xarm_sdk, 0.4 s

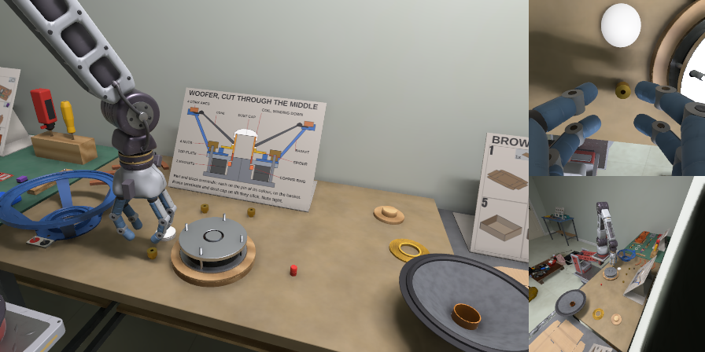R 596 -168 70, 0 1 -100, 16 -99 -1, 35, tips 18 -25 147, 18 25 147, -18 25 147, -18 -25 147. Base. Camera 108 -533 488, 87 21 -45, 26 -96 5
arm.set_servo_cartesian([596.0, -168.5, 70.3, -179.7, -0.1, 9.0])
arm.set_gripper_position(233)
arm.move_thumb(18.4, -25.3, 146.6)
arm.move_index(18.4, 25.2, 146.7)
arm.move_middle(-18.4, 25.0, 146.9)
arm.move_ring(-18.4, -24.8, 146.8)
base.move(0.0, 0.0, 0.0)

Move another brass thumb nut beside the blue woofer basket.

arm.set_servo_cartesian([577.2, -170.4, 52.4, -180.1, 0.1, -19.0])
arm.set_gripper_position(235)
arm.move_thumb(18.4, -25.2, 146.6)
arm.move_index(18.4, 25.1, 146.8)
arm.move_middle(-18.4, 25.1, 146.8)
arm.move_ring(-18.4, -24.9, 146.7)
base.move(0.0, -0.3, 0.0)
